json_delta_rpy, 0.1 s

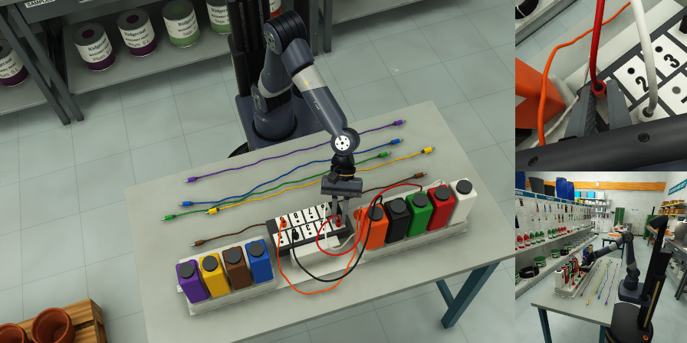R 581 47 112, 64 -30 -70, -41 -91 1, 15. Base. Camera 1222 -237 1443, -55 7 -83, 27 96 -10

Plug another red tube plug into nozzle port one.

{"arm": {"grip": 0.00}}
